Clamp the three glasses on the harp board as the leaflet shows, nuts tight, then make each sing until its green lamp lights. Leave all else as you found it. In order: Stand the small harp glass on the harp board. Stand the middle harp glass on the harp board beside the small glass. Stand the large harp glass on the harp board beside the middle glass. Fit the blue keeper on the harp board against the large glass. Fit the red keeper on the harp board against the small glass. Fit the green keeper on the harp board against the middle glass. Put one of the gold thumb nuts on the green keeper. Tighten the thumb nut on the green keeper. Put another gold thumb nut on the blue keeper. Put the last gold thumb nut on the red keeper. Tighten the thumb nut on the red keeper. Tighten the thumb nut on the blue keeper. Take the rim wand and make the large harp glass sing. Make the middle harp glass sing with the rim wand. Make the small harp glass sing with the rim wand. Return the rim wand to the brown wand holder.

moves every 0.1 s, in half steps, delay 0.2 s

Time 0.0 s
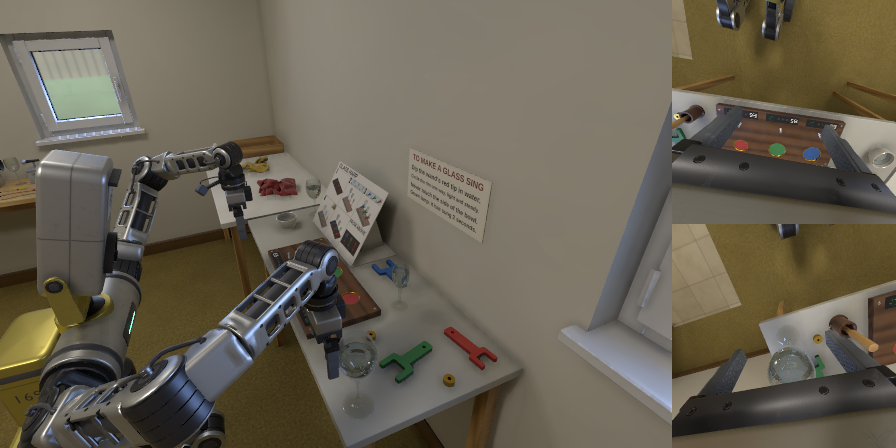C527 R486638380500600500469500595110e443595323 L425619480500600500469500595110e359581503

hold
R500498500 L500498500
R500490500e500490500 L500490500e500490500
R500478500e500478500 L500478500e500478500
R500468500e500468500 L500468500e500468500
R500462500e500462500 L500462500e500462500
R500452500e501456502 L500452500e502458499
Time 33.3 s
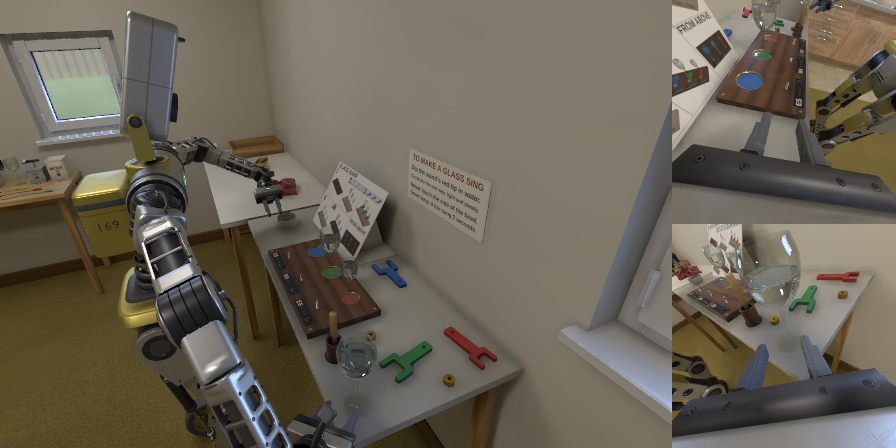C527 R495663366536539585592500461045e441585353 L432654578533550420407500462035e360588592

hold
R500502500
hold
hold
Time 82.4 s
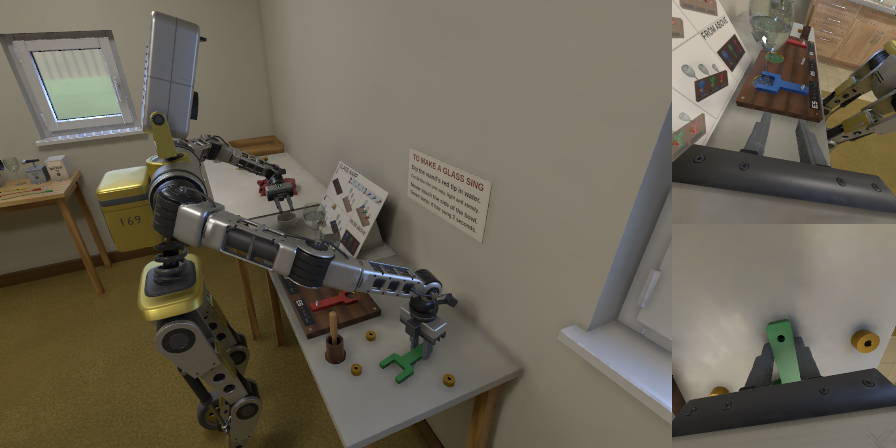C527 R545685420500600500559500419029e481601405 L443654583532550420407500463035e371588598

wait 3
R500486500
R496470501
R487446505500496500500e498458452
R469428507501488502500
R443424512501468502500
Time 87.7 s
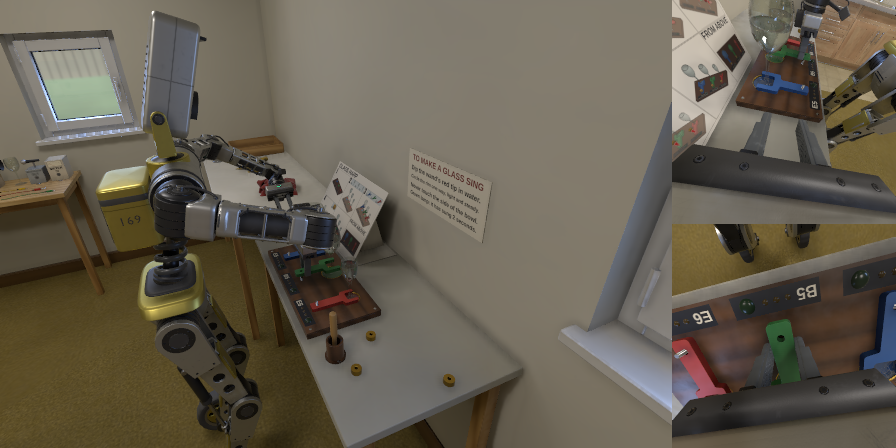C527 R466673500497600499462500593029e483597433 L443654583532550420407500463035e371588599

R500504500
hold
hold
R500504500
R500510500
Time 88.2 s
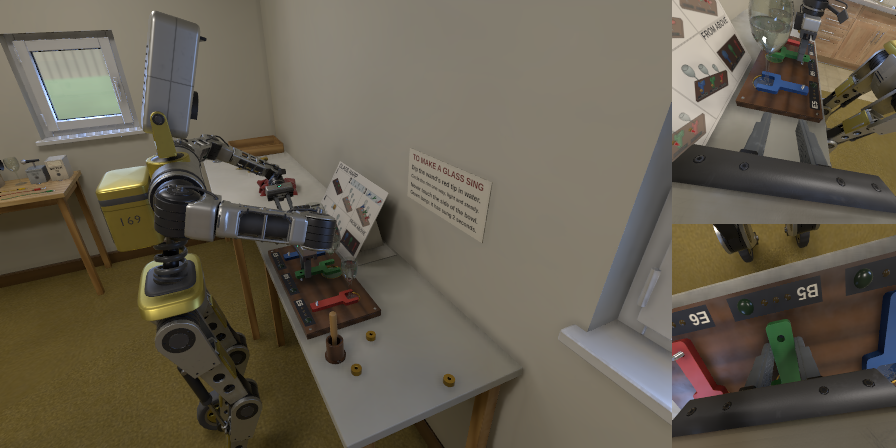C527 R466674500497600499462500593029e483597434 L443654583532550420407500463035e371588599

R500518500
R500522500
R500518500
R500512500
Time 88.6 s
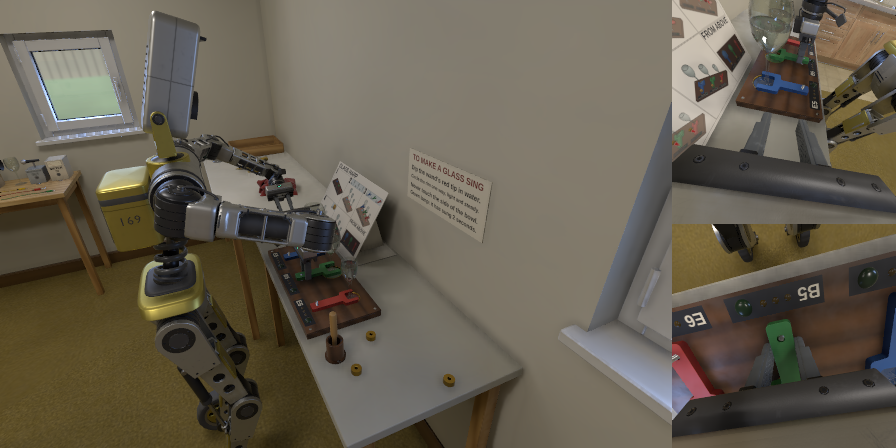C527 R466677500497600499462500593029e482599434 L443654583532550420407500463035e371588599

hold
R500502500
hold
hold
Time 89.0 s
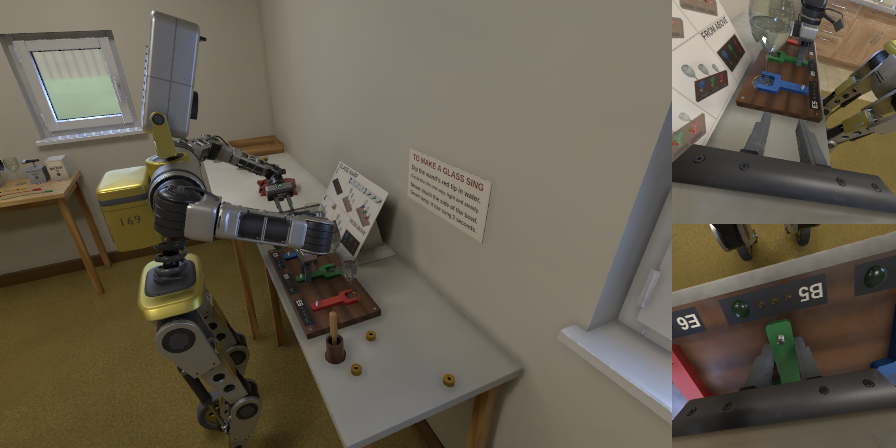C527 R466679500498600499462500593029e482600434 L443654583532550420407500463035e371588598

R500502500499500503512
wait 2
R500500500500500500500
R500492500 L497498503503500501500
R500482500 L491498510506498504500
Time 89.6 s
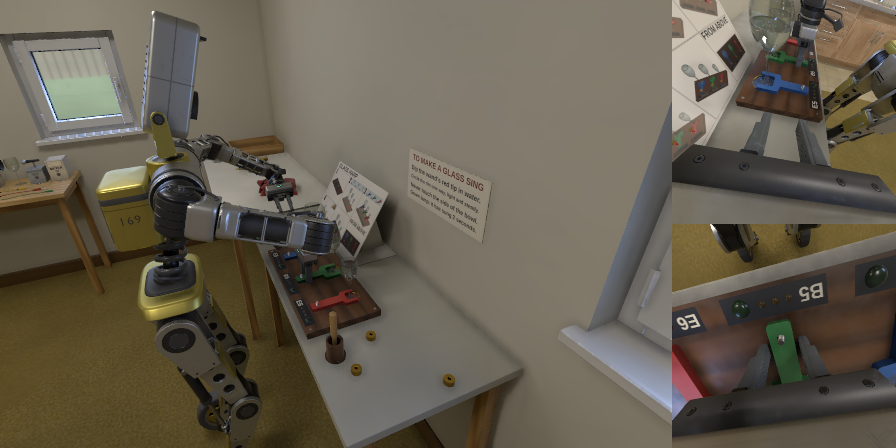C527 R466679500497600499463500593041e482600434 L443654583532550420407500463035e371588598

R501462502e509472497 L478494523510494509500
R500438500 L463490539515492514500
R500412500 L448486555524488519500
R500392500 L432482571532484525500
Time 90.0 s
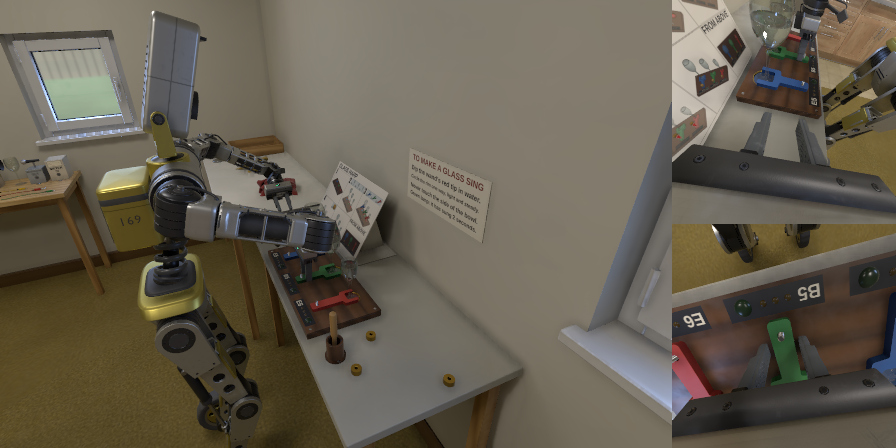C527 R466675500497600499463500593041e483598434 L440653585532554422408499461035e369586599

R500390500 L422478583537480527500
R499402498 L414476591542478527500
R499428498e505460496 L414476591542476527500
R500452500e503468501 L417476589541476526500
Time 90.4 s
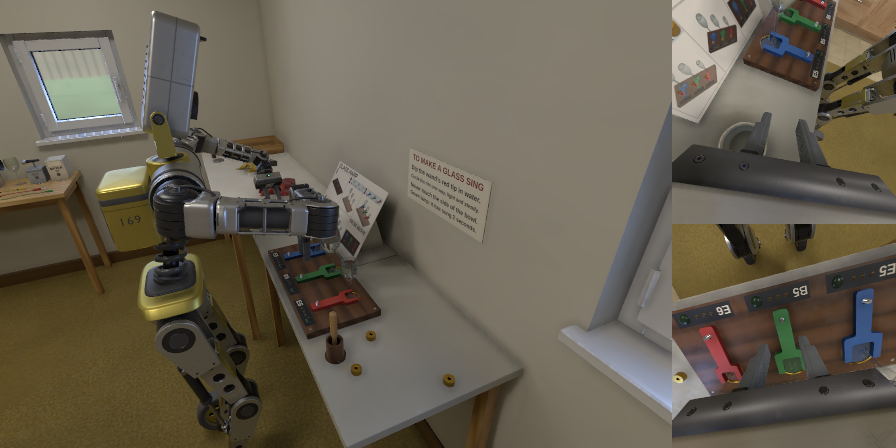C527 R466654500497600499462500593041e485587432 L427650600529574440414494450035e355580597

R500476500 L427478580537478521500
R500490500 L438482565529482517500
L456484548521486512500
L473490531513492508500
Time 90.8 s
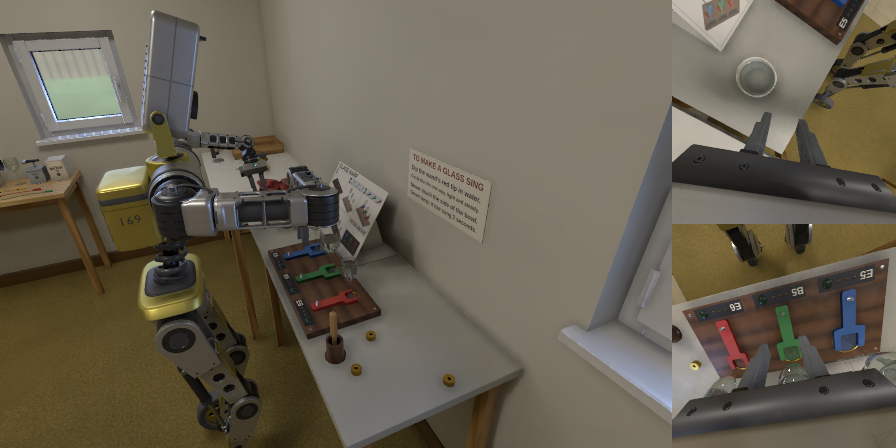C527 R466643500497600499463500593041e486581431 L409645618522593470425496434035e341576593

L485496516508496505500
L494500506
hold
hold
